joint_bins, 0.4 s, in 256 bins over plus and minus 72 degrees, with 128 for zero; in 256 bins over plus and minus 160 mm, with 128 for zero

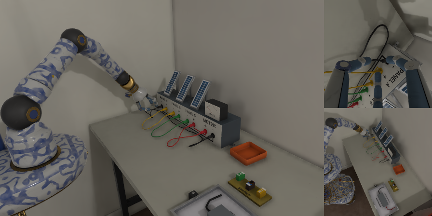R joints -36 52 -7 86 -57 17 86, 668 279 66, 61 0 -79, 79 -2 61, 42, tips 0 -26 145, 26 15 147, -26 15 147. Torso joints 539. Base. Camera 101 -825 579, 46 80 -40, 85 -52 -7

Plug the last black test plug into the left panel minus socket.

117 102 125 153 129 133 131 182 128 108 129 143 136 128 112 137 128 128 128 128 128
